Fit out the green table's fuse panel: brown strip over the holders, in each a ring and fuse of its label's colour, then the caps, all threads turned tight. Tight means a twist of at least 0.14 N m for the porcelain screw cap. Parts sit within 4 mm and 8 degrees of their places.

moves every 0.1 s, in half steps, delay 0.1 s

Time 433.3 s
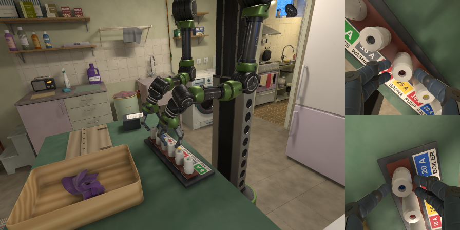C522 R467609471502600501592498539038t500472645i512527646m488527646e523553553 L492609426501600500402501519038t500528645i512473646m488473646e584553463

R499500501497446503500 L499502501499446501500
R500502503499504501500t500505500i500495500m500494500 L499502501499502501500t500495500i500505500m500505500
R503502503500560500500t500501500i500499500m500498500 L503502503500560500500t500499500i500501500m500501500
R503502503501604499500t500506498i500496498m500495498 L504502501500604500500t500495499i500504499m500503499
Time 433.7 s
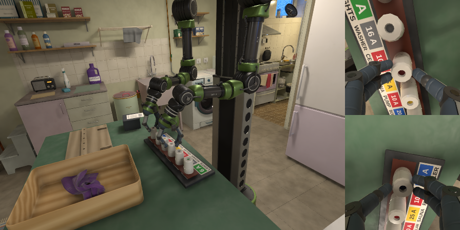C522 R466609471501600500572500570032t500474646i512524647m488524647e524553556 L491610426501600500402501482031t500525645i512476647m488477646e587553465

R501500501501628501500t500512496i500492497m500492497 L503500500501628501500t500490497i500508498m500506498
R501500501501638501500t500517494i500489496m500488496 L501500501501638501500t500487495i500509497m500508497
R501498501501642501500m500490497 L501500501501642501500t500486495i500509497m500508497
R501498501501642501500i500490497m500489497 L501498501503642500500t500485495i500510497m500509497
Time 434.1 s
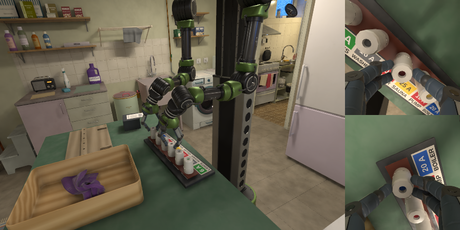C522 R466610471502600500599498511028t500476645i512521646m488521646e521553550 L492610426501600499411501546028t500524645i512478646m488478646e582553462

R501498501501642501500 L501498501503642500500t500486495
R500496503503620503500t500509498i500494499m500494499 L500496503504622498500t500492498i500506499m500505499
R500496503503578500500t500501500i500499500m500499500 L500496503503580500500t500499500i500501500m500501500
R500494503503516500500t500498500i500501500m500501500 L500494503503516500500t500502500i500499500m500499500
